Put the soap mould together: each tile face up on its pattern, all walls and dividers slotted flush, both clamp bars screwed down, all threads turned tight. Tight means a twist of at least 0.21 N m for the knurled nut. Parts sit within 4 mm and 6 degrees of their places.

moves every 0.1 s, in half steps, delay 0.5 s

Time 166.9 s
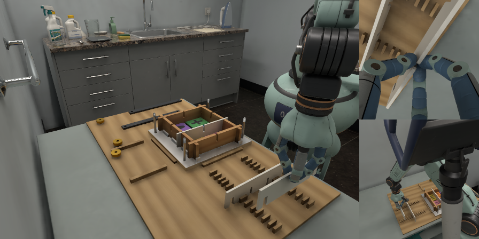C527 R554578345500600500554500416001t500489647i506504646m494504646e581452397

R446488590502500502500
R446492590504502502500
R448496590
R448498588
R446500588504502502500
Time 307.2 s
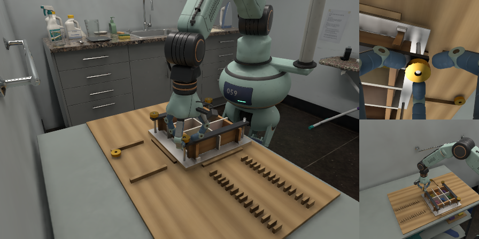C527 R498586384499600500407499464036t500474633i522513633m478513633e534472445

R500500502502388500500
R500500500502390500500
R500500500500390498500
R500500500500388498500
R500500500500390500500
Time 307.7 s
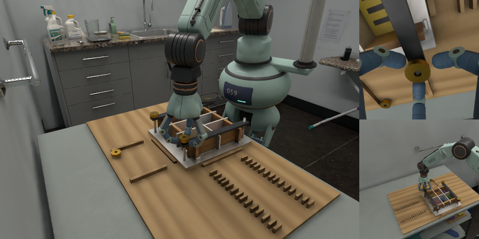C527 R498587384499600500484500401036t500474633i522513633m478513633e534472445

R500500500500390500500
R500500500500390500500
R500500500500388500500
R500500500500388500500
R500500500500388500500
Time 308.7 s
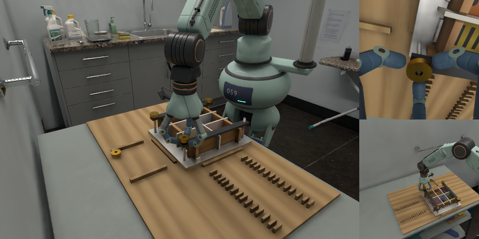C527 R498587385500600500594500535036t500474633i522513633m478513633e534472445

R500500500500504500500t500506500i496497500m504498500
R500500500500506500500
R500500500500508500500i495497500m505498500
R500500500500512500500t500499500i495498500m505497500
R500500500500524500500i499500500m504497500
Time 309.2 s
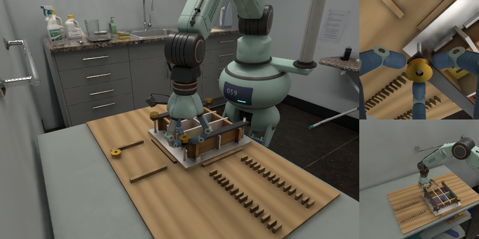C527 R498587385499600500566500576036t500474633i522513633m478513633e534472445

R500500500500540500500t500499499i499500499m500499499
R500500500500568500500t500503498i495498497m503498497
R500500500500592500500t500505497i492496495m506496495
R500500500500604500500t500504498i493497496m505497496
R498500498500608500500m505495497
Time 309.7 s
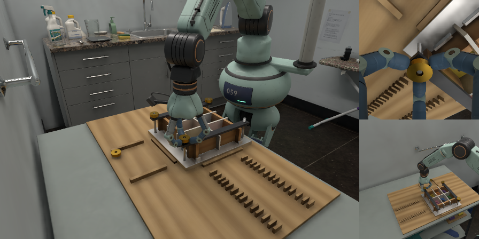C527 R498587385499600500570500571026t500478633i519510633m482511633e534472445

R498500498500606500500t500504498i493496496m506495496
R498500500500606502500t500505498i492496496m507494496
R498500500500606502500i491495495m507494495
R498500500500606500500
R498500500500608500500
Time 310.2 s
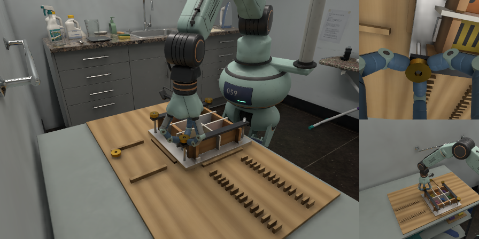C527 R499587385500600500599500510024t500479631i517509632m484511632e534472445

R500500502500606500500
R500500502500606500500
R500500502500608500500
R500500502500606500500
R500500502500606500500
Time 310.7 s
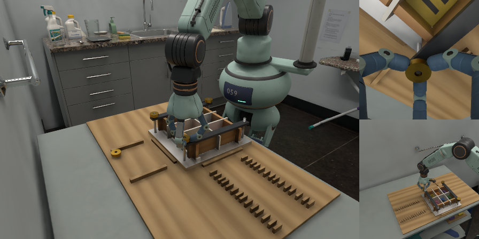C527 R498587384499600500561500421023t500479632i517509632m484510632e534473445

R500500502500606500500
R502500502500606502500
R502500502500606502500
R502500500500606500500
R502500500498608500500
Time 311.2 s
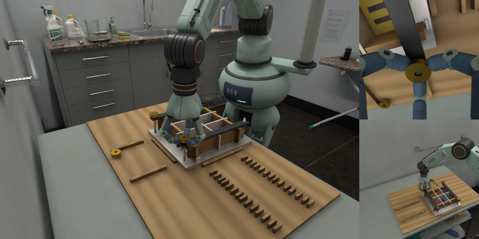C527 R498587384500600500466500406023t500479632i517509632m484510632e534473445

R502500500500608502500
R502500500500608500500
R502500500500606500500
R502500498500606502500
R502500498500608502500
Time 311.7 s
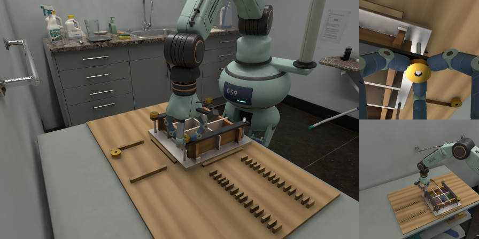C527 R498587385500600500402500479023t500479632i517509632m484510632e533473445

R502500498500608500500t500505497m507493495
R502500498500606500500
R502500498500606502500
R500500498500598502500
R500500498500562500500
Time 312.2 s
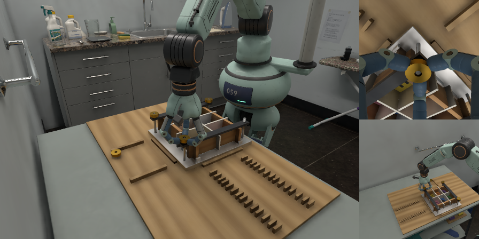C527 R498587385500600500430500571023t500479632i517509632m484510632e533473445

hold
hold
hold
R500500498500496500500t500503499i496498498m504496498
R500500498500486500500t500501500i499500500m501500500
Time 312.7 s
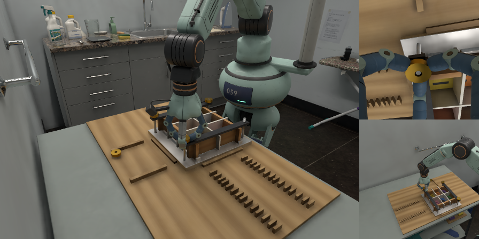C527 R498587385499600500521500598023t500480631i517509632m484510632e534473445

R500500498500448500500t500498500i502501500m498501500
R500500498500410500500t500496500i504501500m497502500
R500500498500394500500t500495500i504501499m496502499
R500500500500392500500
R500500500500390500500i503502500m497501500
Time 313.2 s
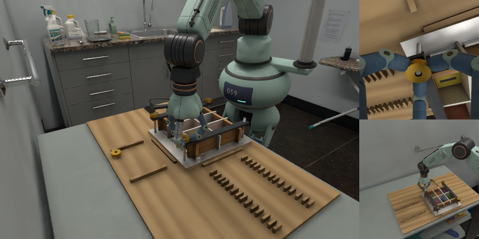C527 R498587385500600500529500596024t500479631i517510632m484510632e533473445

R500500500500388500500
R500500500500388498500
R500500502502390498500t500500501
R500500502500390500500m499500501
R500500500500390500500
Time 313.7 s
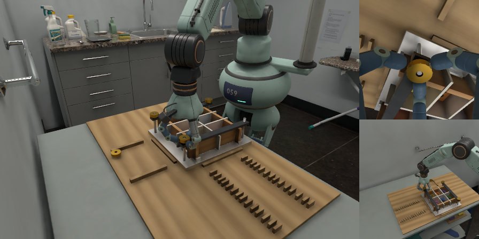C527 R498587385499600500445500584033t500474632i521512632m479513632e534473445

R500500500500390500500
R500500500500392500500
R498500500500388498500
R500500500500390498500
R500500500500390500500
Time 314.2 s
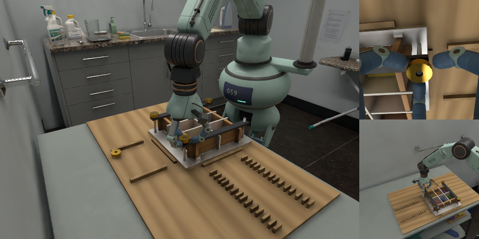C527 R498587385499600500400499494036t500474633i523513632m478513632e534472445

R500500498500392500500
R500500498500390500500
R500500500500390500500
R500500500500388500500
R500500500500388500500
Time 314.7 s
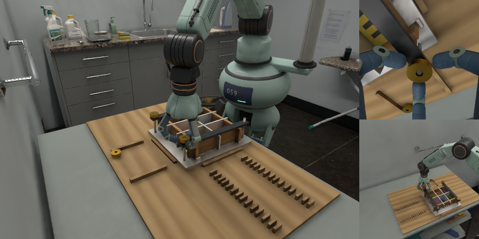C527 R498587385500600500455500411036t500474633i523513632m477513633e533473445

R500500500500390500500
R500500500500390500500
R500500500502390500500
R500500500500388500500
R500500500500388500500
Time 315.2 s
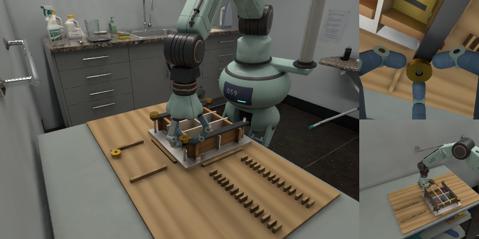C527 R498587385500600500555500416036t500474633i523513632m477513633e533473445

R500500500500392500500
R500500500500390500500
R500500500500396500500
R500500500500436500500
hold
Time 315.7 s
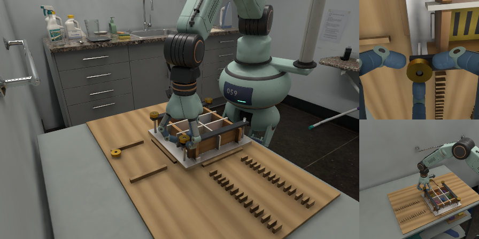C527 R498587385500600500600500506036t500474633i523513632m477513633e533473445

hold
hold
R500500500500502500500t500505500i496498500m505497500
R500500500500506500500
R500500500500510500500t500505500i496498500
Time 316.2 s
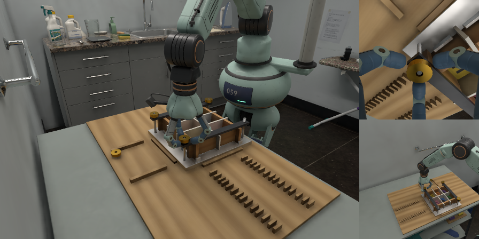C527 R498587385499600500565500576036t500474633i523513632m477513633e534473445

R500500500500514500500t500503500i496498500m505497500
R500500500500524500500t500503500i496498500m502499500
R500500500500538500500t500499499i498499499m503499498
R500500500500566500500t500502497i495497496m506496495
R500502500500594500500t500504496i491496494m509494493
R500500498500604500500t500505497
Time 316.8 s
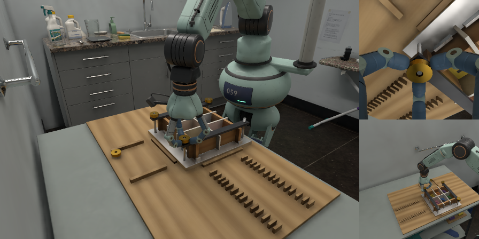C527 R498587385499600500568500573028t500479633i520511632m481511633e534473445

R498498500500608500500
R498498500500606500500m507494495
R498498500500604502500
R498498500500606502500m507493495
R500498500500606500500
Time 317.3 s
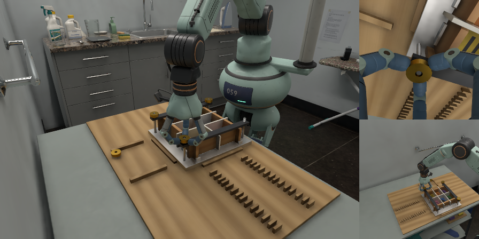C527 R498587385500600500595500530024t500480631i518510632m483511632e533473445

R500500500500608500500
R498500500500606500500
R498498500500608500500
R500498502500608500500
R500500502500606500500
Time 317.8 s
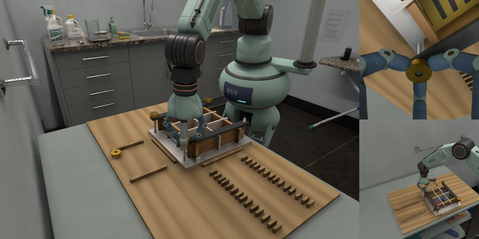C527 R498587385499600500577501436024t500480631i518510631m484510632e534473445

R500500500500606500500
R500498500500608502500
R500498500500608502500
R500500500498606500500
R500500500498606500500i494496496m506493495
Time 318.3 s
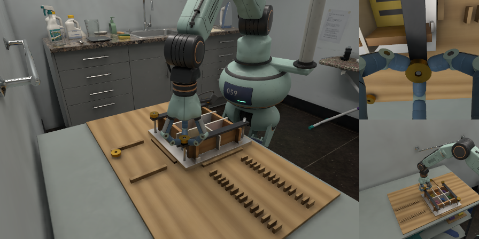C527 R498587385500600500485500401024t500480632i517510631m484510632e533473445

R502498500500606500500
R502500500500608500500
R502500500500608502500
R502498500500608502500
R502500498500606500500
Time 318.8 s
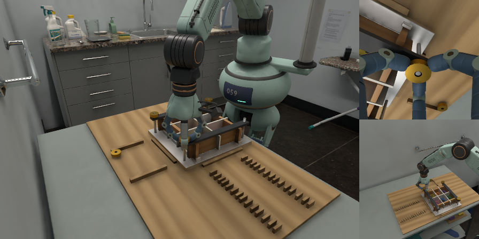C527 R498587385500600500408500460023t500479632i517510631m483510632e533473445

R502500498500606500500
R502498498500606502500
R500498498500608502500
R500500498500608500500
R500500498500600500500
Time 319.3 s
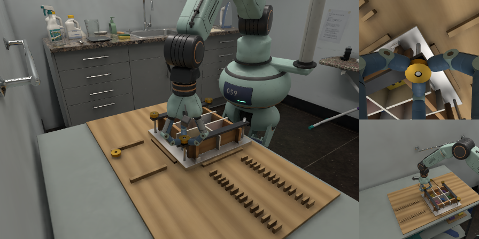C527 R498587385499600500418500557024t500479632i517510631m483509632e533473445

R500498498500560500500
hold
hold
R500500498500500502500
hold
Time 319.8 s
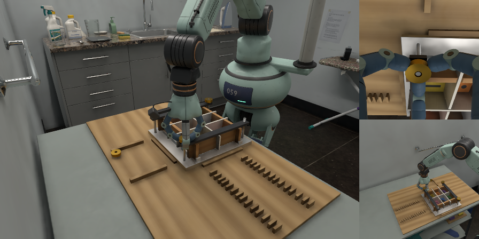C527 R498588385500600500504500600024t500480631i517510631m483509632e533473445

hold
R498498498500496500500t500503498i496497497m505494496
R498498498500486500500t500501499i498499499m502498499
R500498498500450500500t500499500i501500500m499500500
R500500498502414500500t500497500i503501500m498502500
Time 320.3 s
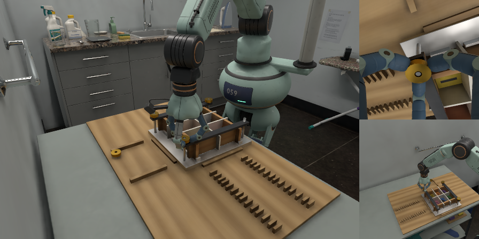C527 R498588385499600500531500595024t500480631i517510631m483509632e533473445

R500500498502400500500t500495501i504501500m496502500
R500500500500396498500t500496500
R500500500500396498500t500498500
R500500500500396500500t500499500i501501500m498502500
R500500500500396500500i501501501
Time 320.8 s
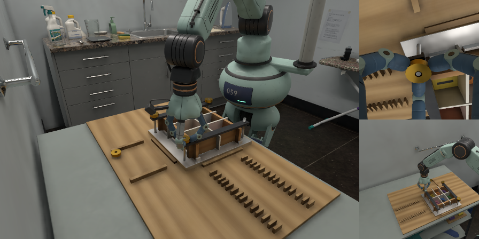C527 R498587385499600499515501599026t500479632i518511632m482509633e533472445

R500500500500396500500i501501501
R500500500500396500500
R500500500500396500500
R500500502500396498500
R500500502502398498500
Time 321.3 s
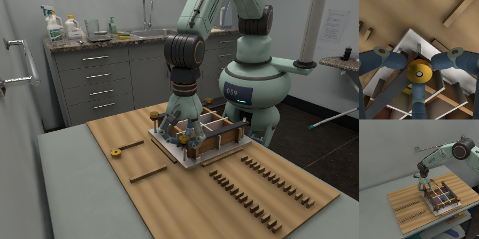C527 R498587385499600500428500569034t500474632i521512632m478512633e534473445

R500500500500398500500i501500500
R500500498500398500500
R500498500500396500500
R500500500500396500500
R500500500500398500500
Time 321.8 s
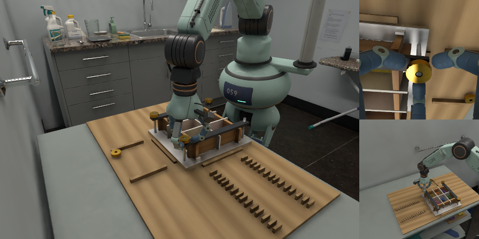C527 R498587385500600500403499478036t500474632i522513633m477513633e533473445

R500500500502396500500
R500498500502396500500
R500500500500398498500
R500500500500398498500
R500500500500398500500
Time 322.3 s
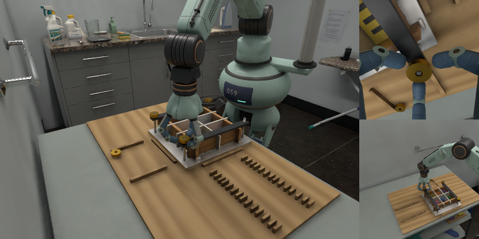C527 R498587385499600500464499407037t500474632i523513633m477513633e534473445

R500500500500396500500
R500500500500398500500
R500500500500398500500
R500500500500400500500
R500500500500396500500
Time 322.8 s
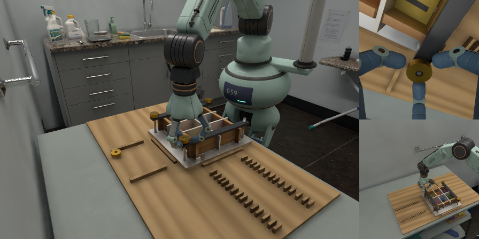C527 R498587385500600500557500418037t500474632i523513633m477513633e533473445

R500500500500398500500
R500498500500398500500
R500498500500402500500
R500500500500440500500
hold
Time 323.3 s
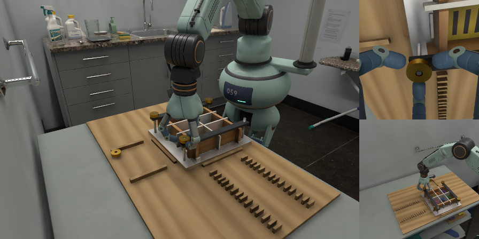C527 R498587385499600500600501501037t500474632i523513633m477513633e534473445

R500500500500498500500
hold
Rt500505501i495498500m504498500
R500500500500502500500
R500500500500504500500m504498500
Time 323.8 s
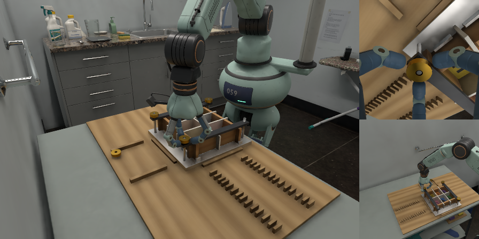C527 R498587385499600500566501575037t500474632i523513633m477513633e534472445

R500500500500508500500t500503500i496497500m504498500
R500500500500514500500t500498500i496497500m504498500
R500500500500524500500i500500499m504497500
R500500500500540500500t500501498i497499498m502499498
R500502500500568500500t500505497i493497496m505497496
R500502498500592500500t500508496i490495494m508495494
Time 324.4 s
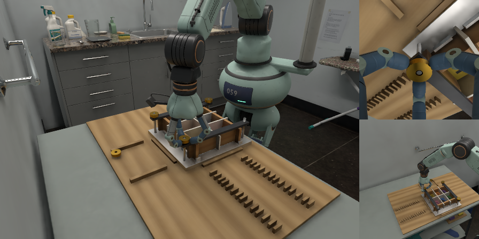C527 R498587385499600500566501575028t500478633i519511633m481511633e534472445

R500500498500604500500
R500500498500606500500t500505498m508494495
R498500498500606500500
R498500500500606500500
R498500500500608500500i490496495
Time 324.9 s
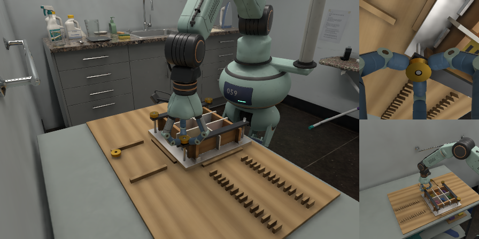C527 R498587385499600500588501548025t500478632i518509632m483511632e534472445

R498500500500608500500
R498500500500608500500
R500500500500606500500
R500500500500606500500
R498500500500608500500
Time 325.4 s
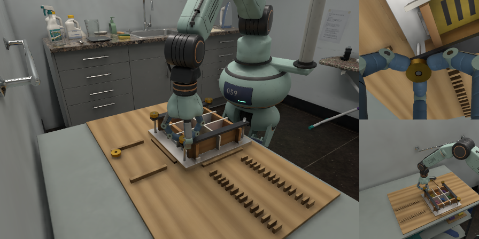C527 R498587385500600500588500453024t500480632i518509632m484511632e534473445

R498500502500606500500
R500500502500606502500
R500500502500606502500
R500500502500606500500
R500500502500608500500
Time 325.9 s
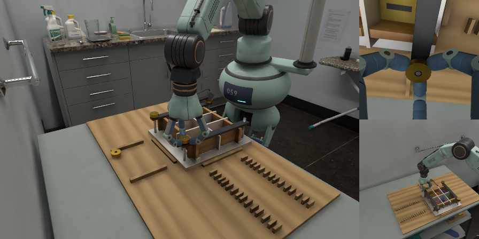C527 R498587385500600500506500400023t500480632i517509632m484511632e534473445

R500500502500608500500
R500500502500606500500
R502500502500606500500
R502500502500606502500t500505497i490497495
R502500500500608502500
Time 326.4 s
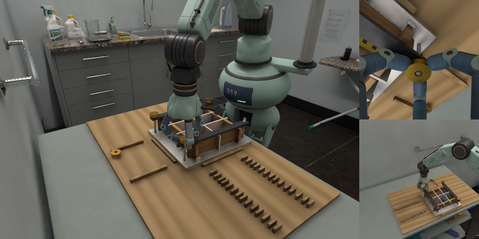C527 R498587384499600500419500441023t500480632i517509632m484511632e534473445

R502500500500608500500
R502500500500608500500
R502500500500608502500
R502500500500606502500
R502500500500608500500
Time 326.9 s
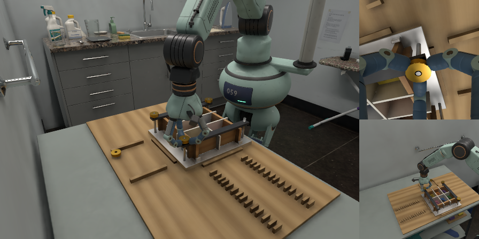C527 R498587385500600500407500537023t500480632i517509632m484511632e533473445

R502500500500600500500
R502500498500562502500
R502500498500522502500
R500500498500504500500
hold
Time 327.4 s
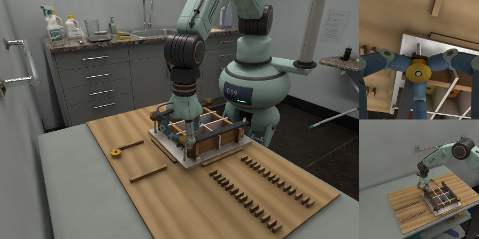C527 R498587385499600500483500598023t500480631i517509632m484511632e533473445

Rt500503498i493497496m506496496
Rt500501500i497499499m502498499
Rt500499500i501500500m499500500
Rt500497500i503502500m497501500
Rt500495500i504502500m496502500
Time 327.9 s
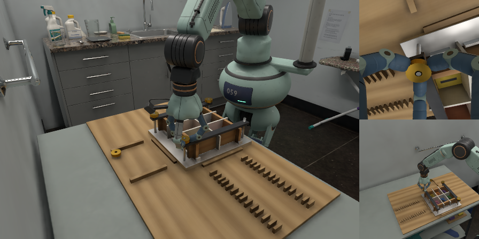C527 R498587385499600500531500595023t500480631i517509632m484511632e533473445

Rt500492501i507505500m492504500
Rt500494501m494503500
Ri504503500
R500496502i501501500
R498478502500496500500m499500500
R492460502500488500500
R474460505500462500500
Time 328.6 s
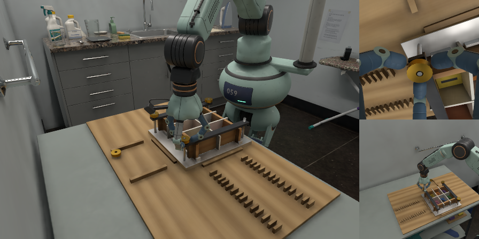C527 R498587385499600500531500595037t500473632i523513633m478514632e533473445

R454472510500436500500
R443488511500422498500
R441500511500418498500
R441508511500420500500
R441510511498418500500
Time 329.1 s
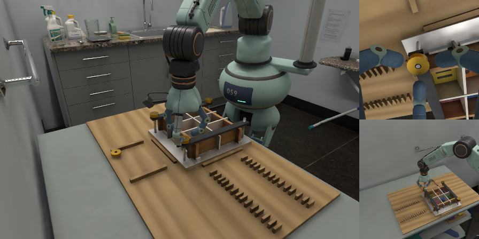C527 R497582385499600500523500597043t500471633i525515633m475515632e534471446

R443514513500418500500
R441516513500418500500
R441520511500416500500
R443522511498418500500
R443522511498418500500
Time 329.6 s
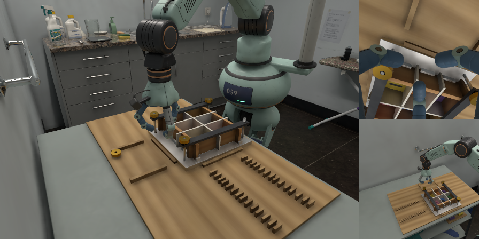C527 R481580388500600500452500588043t500471633i525515633m475515633e527474449

R443522511500418500500
R441526511500418500500
R444530509500420500500
R443534511498418502500
R450534510498424502500
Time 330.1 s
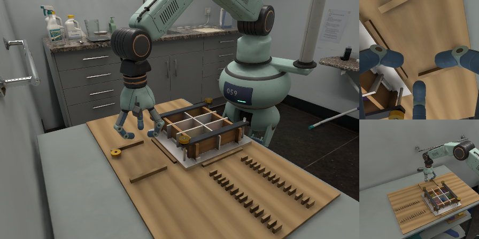C527 R466585392501600500404501529043t500471633i525515633m475515633e519483450

R460534508500442500500
R474532507500462500500
R488520501500480502500
R496506500
hold
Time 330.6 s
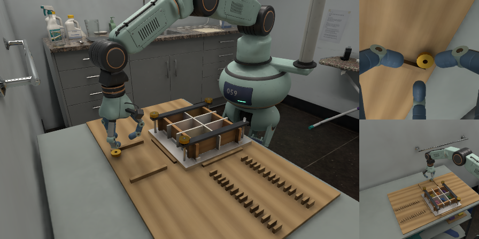C527 R450593395500600500411500454043t500471633i525515633m475515633e510499451

hold
R502516500500500500500
R502532498500498500500
R502536498
R500528498
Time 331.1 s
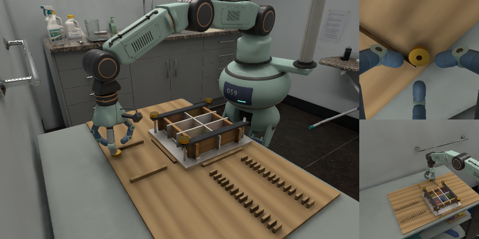C527 R445598396500600500425500433043t500471633i525515633m475515633e507510451

R500518500
R500510500
hold
hold
hold
